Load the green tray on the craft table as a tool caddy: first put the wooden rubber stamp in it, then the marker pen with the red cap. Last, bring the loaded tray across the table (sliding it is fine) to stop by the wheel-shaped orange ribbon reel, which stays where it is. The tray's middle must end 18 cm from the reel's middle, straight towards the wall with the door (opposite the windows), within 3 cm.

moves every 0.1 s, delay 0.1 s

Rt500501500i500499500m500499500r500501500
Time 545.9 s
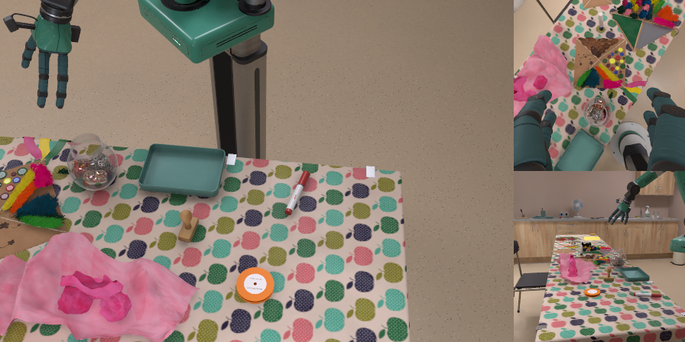C550 R385691474462589475453505588126t518426647i518574647m482574647r482426647e434597550

R506504497500497500500t500512500i500488500m500488500r500512500
R516510493501492500500
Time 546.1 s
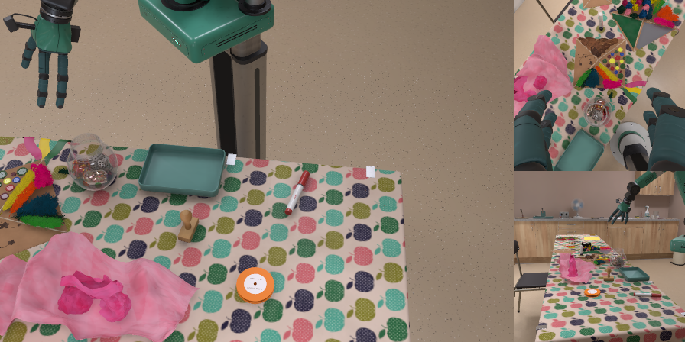C550 R385691474462589475453505588126t518427647i518572647m482572647r482428647e434597550

R530518487501487500500t500510499i500490499m500490499r500510499
R540524482501482500500t500506499i500490499m500490499r500510499
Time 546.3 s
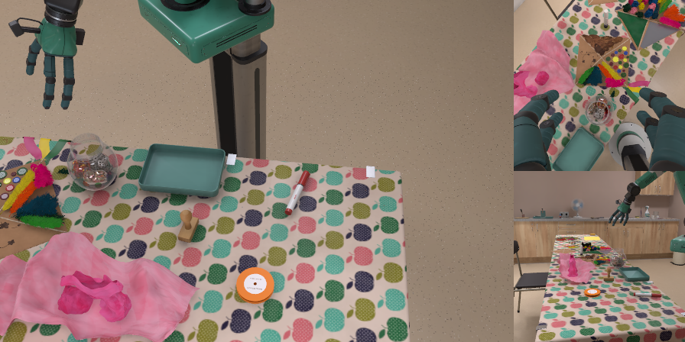C550 R389693472464589473448504585109t518437647i518562647m482562647r482438647e435597549

R546529480502479500500t500505500i500489500m500489500r500511500
R548531479502478499500t500505500i500488500m500488500r500512500
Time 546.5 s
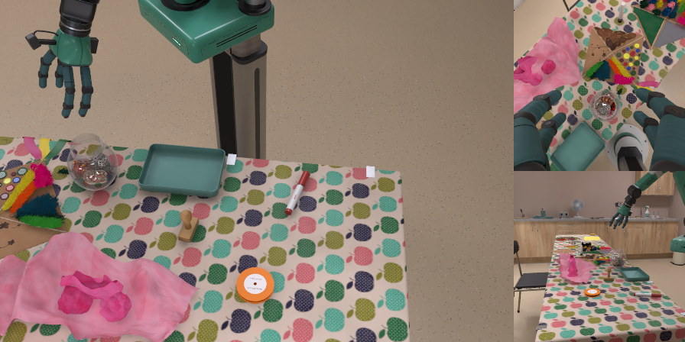C550 R397698468467589469437504578099t518441646i518556646m482556646r482444646e436598547

R548531479502477499500t500507500i500488500m500488500r500512500
R547531479501478499500t500508500i500488500m500488500r500512500
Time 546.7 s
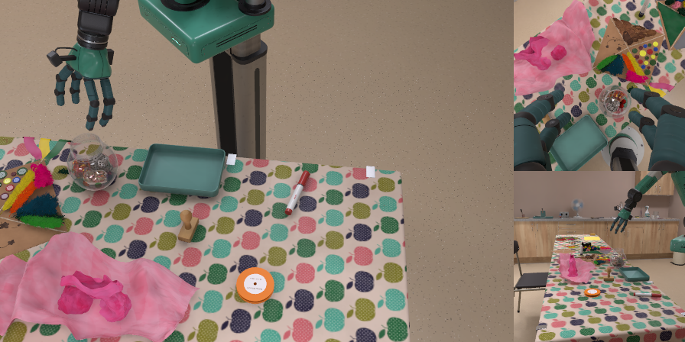C550 R405703465471590467429503570092t518444647i518551647m482551647r482449647e438599543

R547531479501478500500t500508500i500488500m500488500r500512500
R548532479502478500500t500509500i500488500m500488500r500512500
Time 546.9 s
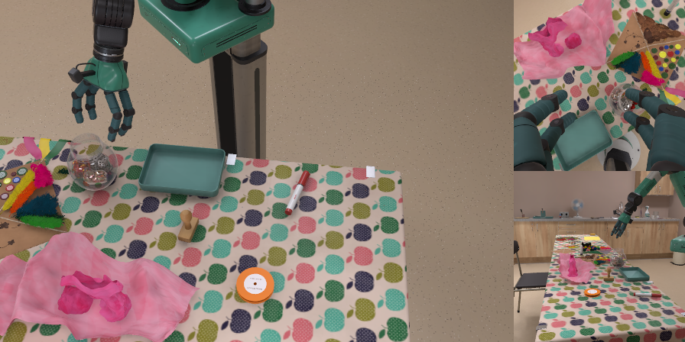C550 R416710459478590463417502555076t518450646i518542647m482542647r482458647e440601538

R547532479502478500500t500509500i500488500m500488500r500512500
R547533479502479500500t500509500i500495500m500495500r500505500
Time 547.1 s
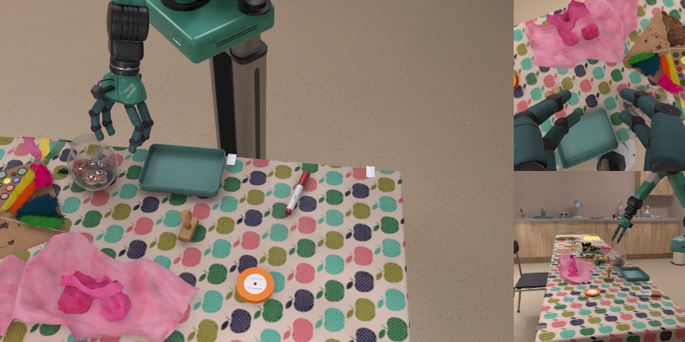C550 R426717455483591462409501542063t518456646i518535647m482535647r482465647e442604533

R545533479501480500500t500512500i500495500m500495500r500505500
R546535480501480500500t500512500i500496500m500496500r500504500
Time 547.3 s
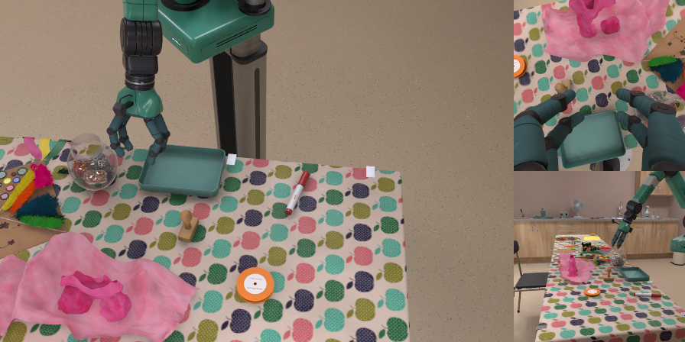C550 R433722452487591461405500532055t518460646i518531647m482531647r482469647e445608527

R543535481501481500500t500502500i500494499m500494499r500506499
R539536483502482500500t500510498i500481495m500481495r500519495
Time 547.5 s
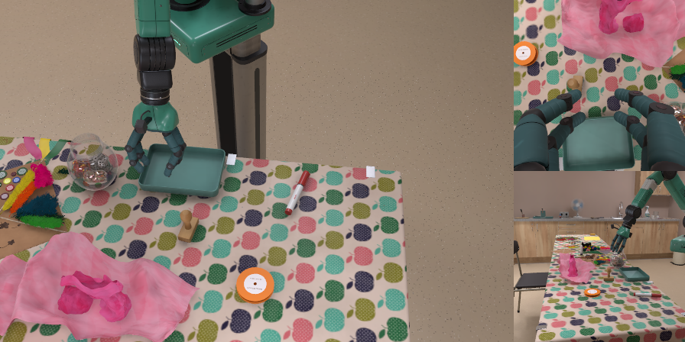C550 R445730447494592461401500515043t518470647i518528647m482528647r482472647e448613521

R531533486501485500500t500505499i500493499m500493499r500507499
R522529490501489500500t500515496i500485495m500485495r500515495
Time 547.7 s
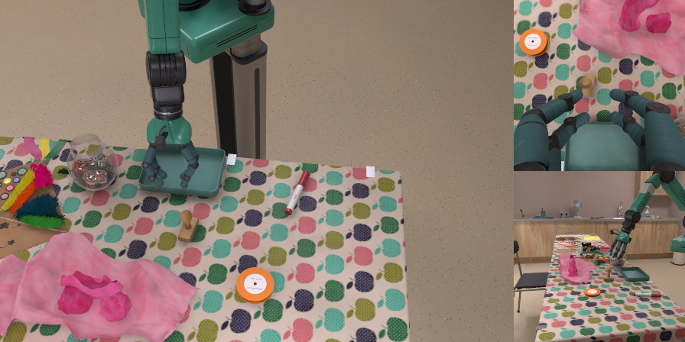C550 R452737443498592462400499504029t518473646i518518644m482518644r482482644e451618515

R512520495500493500500t500499501i500510502m500510502r500490502
R505510498t500496502i500511503m500511503r500489503
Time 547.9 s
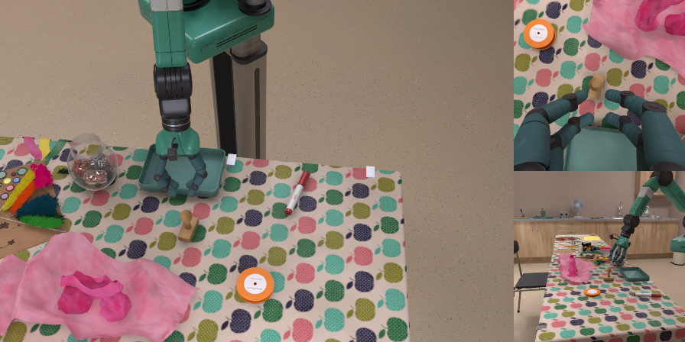C550 R456743442500593462400499497018t518480644i518514643m482514643r482486643e453623511

hold
hold
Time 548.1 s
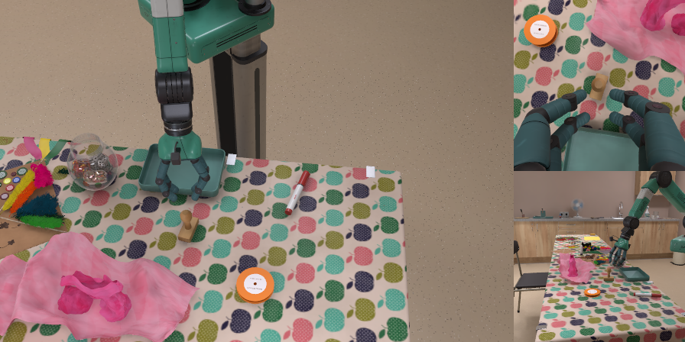C550 R456744441501593462400499495030t518476646i518522645m482522645r482478645e453625510

hold
R500507497
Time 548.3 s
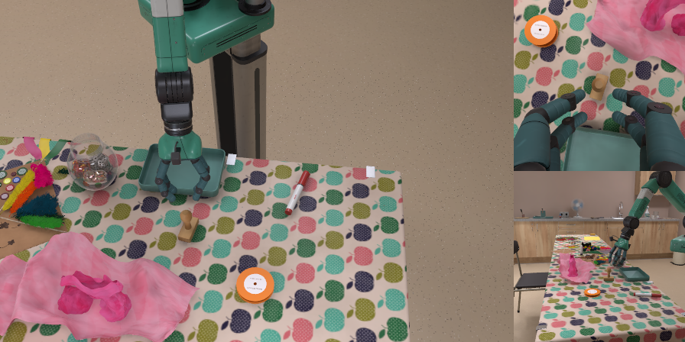C550 R457744441501592462400499495037t518474647i518526647m482526647r482474647e453625510

R500515493
R500523491
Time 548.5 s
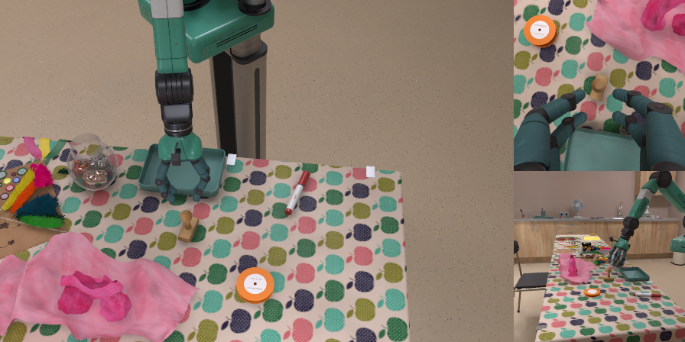C550 R457746441501592462400499495037t518474647i518526647m482526647r482474647e453625509

R500525492t500505500i500495500m500495500r500505500
R500522495
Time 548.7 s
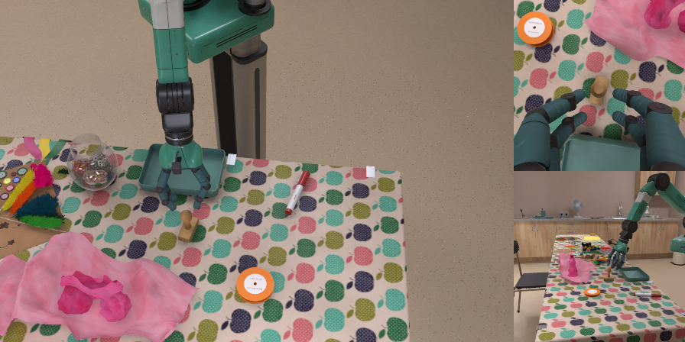C550 R457750439501592462400499495037t518474647i518526647m482526647r482474647e454629506

R500516498t500505500i500495500m500495500r500505500
R500508499500500500500t500505500i500495500m500495500r500505500
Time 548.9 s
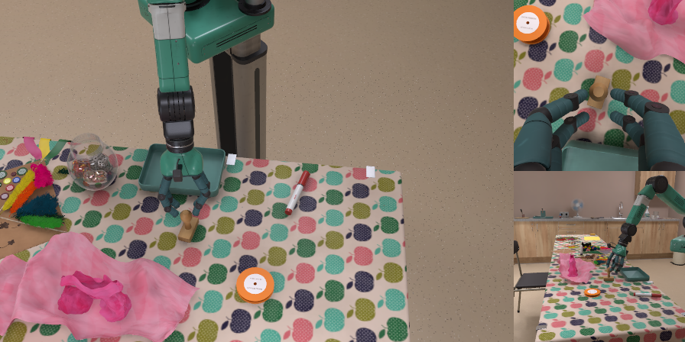C550 R457755438501592462400499495029t518478647i518522647m482522647r482478647e454633504

Rt500502499i500498499m500498499r500503499
Rt500505499i500493498m500493498r500507498
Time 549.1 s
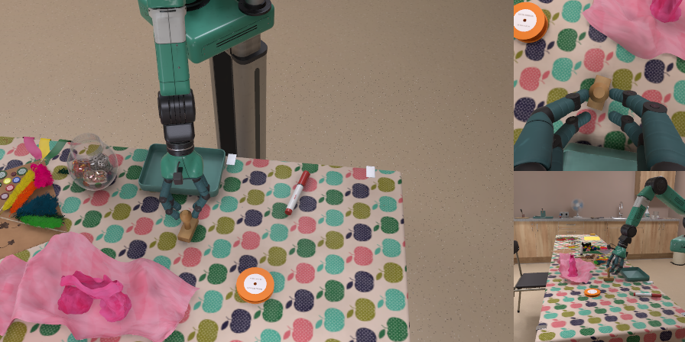C550 R457756438501593462400499495025t518480647i518521647m482520647r482480647e454634503

Rt500508497i500488496m500489496r500511496
Rt500506498i500491497m500492498r500507498
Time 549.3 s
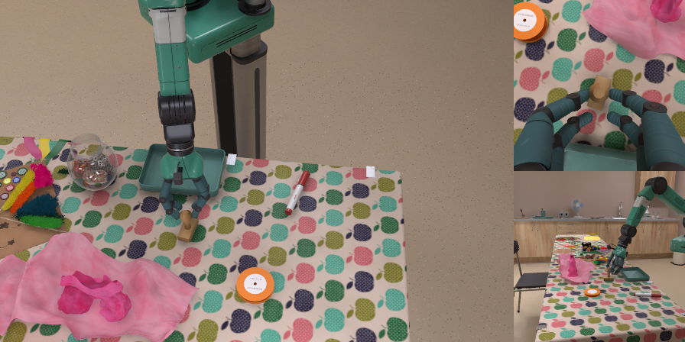C550 R457756438501593462400499495023t518481646i518520646m482517645r482484645e454634503

R500498500t500507498i500490497m500495499r500505499
R500491501
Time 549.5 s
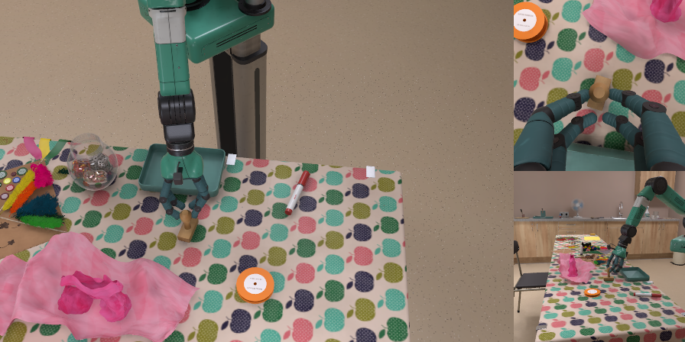C550 R457756438501593462400499495022t518481646i518519646m482511644r482489644e454634503

R500484503i500489497
R500478505m500499500
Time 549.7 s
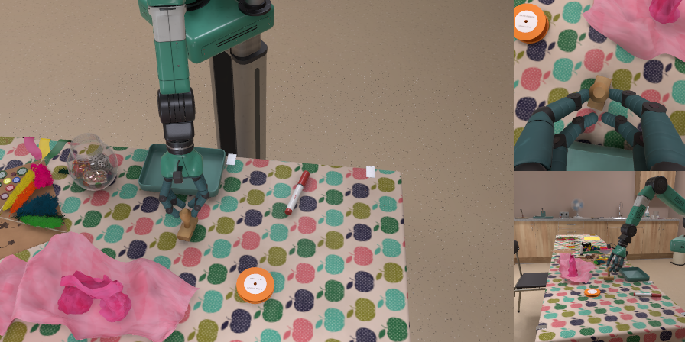C550 R457754438501593462400499495022t518481646i518519646m482510644r482490644e454634503

R500479506t500508497m500499499r500501499
R500486504
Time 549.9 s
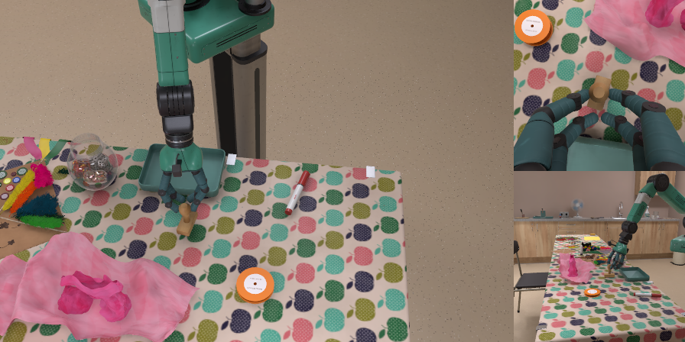C550 R457749439501592462400499495022t518481647i518519646m482509644r482491644e454630505

Ri500489496m500499499r500501499
Ri500488496m500499500r500501500
